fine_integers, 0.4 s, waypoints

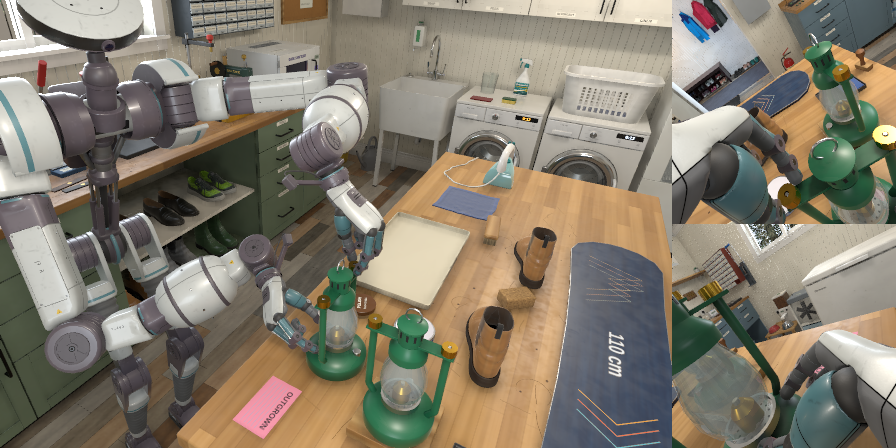R 697 99 54, 81 32 -49, 36 -93 0, 32, tips 28 22 153, 26 94 155, 9 54 91. L 725 187 228, -1 1 -100, -98 -21 0, 2, tips 4 -42 153, 40 -73 155, 9 -55 87. Base. Camera 1193 -442 772, -56 66 -50, 75 66 4
69732,9915,5390,-25157,-4747,-14789,3224,2778,2171,15323,2584,9429,15518,871,5441,9072,72459,18670,22793,-24467,19676,132,156,411,-4229,15344,3990,-7302,15543,905,-5548,8742,0,0,0

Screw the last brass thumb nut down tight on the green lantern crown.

69884,9927,3953,-25325,-4667,-14378,3252,2102,2158,15308,2190,9453,15501,873,5440,9049,72692,18674,22634,-24474,19694,152,1063,2203,-3792,15259,2393,-7786,15449,905,-5548,8668,-1,-2,0
